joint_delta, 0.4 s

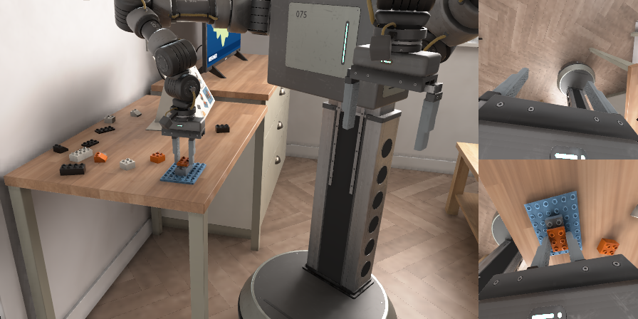R joints 96 33 -121 128 -65 -13 -35, 393 -236 42, 0 0 -100, 58 -82 0, 31. L joints -37 136 44 114 -72 31 150, 459 371 307, 0 0 -100, 0 -100 0, 110. Torso joints 678. Base. Camera 1037 659 516, -64 -66 -40, -73 69 2

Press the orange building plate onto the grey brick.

R486499497487505490488470 L497502500498502499500500 T501 B500500500
